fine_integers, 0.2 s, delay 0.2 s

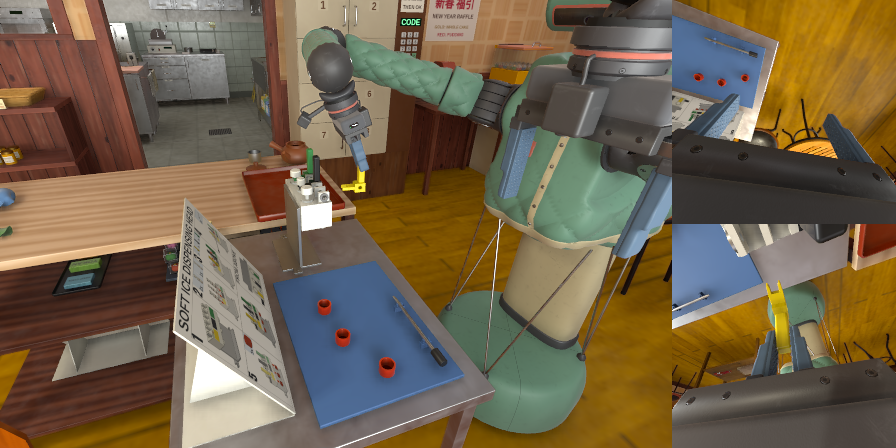R 625 -82 245, -34 7 -94, -21 -98 0, 17. L 674 389 366, 0 0 -100, 0 100 0, 110. Base. Camera 993 564 519, -37 -78 -50, -91 42 1
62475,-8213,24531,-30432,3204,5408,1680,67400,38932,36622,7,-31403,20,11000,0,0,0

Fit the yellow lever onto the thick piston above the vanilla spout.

65142,-8798,24017,-30747,1580,5382,0,67379,38922,36594,7,-31397,6,11000,1,4,4
